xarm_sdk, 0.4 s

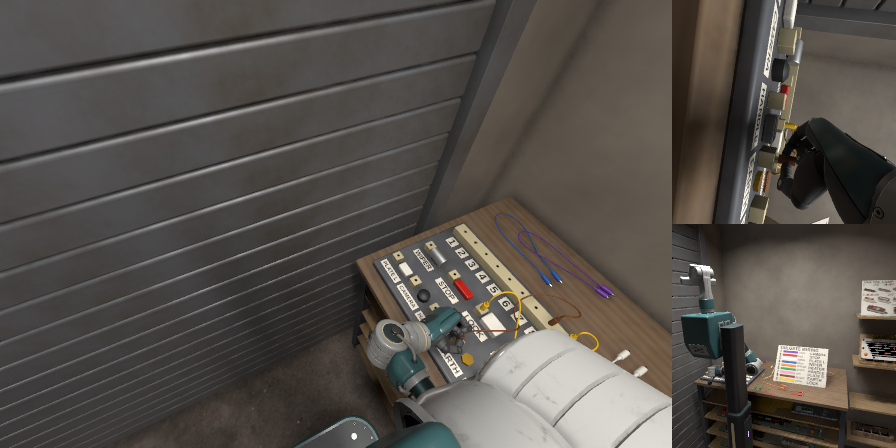R 172 -384 909, -63 -59 -51, 63 -77 12, 0, tips 13 36 105, 18 57 108, 7 45 62, -10 44 56, -22 42 51. Base. Head -25 52. Camera 117 -35 1593, 56 -26 -79, -42 -91 0
arm.set_servo_cartesian([171.9, -383.8, 909.3, 166.5, 58.3, 27.5])
arm.set_gripper_position(0)
arm.move_thumb(12.9, 36.2, 105.2)
arm.move_index(18.5, 56.7, 108.0)
arm.move_middle(6.6, 45.3, 62.3)
arm.move_ring(-10.2, 43.7, 55.6)
arm.move_little(-21.8, 41.8, 50.8)
base.move(0.0, 0.0, 0.0)
head.move(-25.0, 51.9)

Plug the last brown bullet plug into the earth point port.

arm.set_servo_cartesian([170.6, -383.5, 898.1, 167.6, 57.1, 28.6])
arm.set_gripper_position(1)
arm.move_thumb(19.9, 53.7, 96.1)
arm.move_index(22.0, 40.0, 97.6)
arm.move_middle(6.6, 45.3, 62.2)
arm.move_ring(-10.4, 43.8, 55.1)
arm.move_little(-21.3, 41.8, 51.1)
base.move(-0.2, 0.1, 0.0)
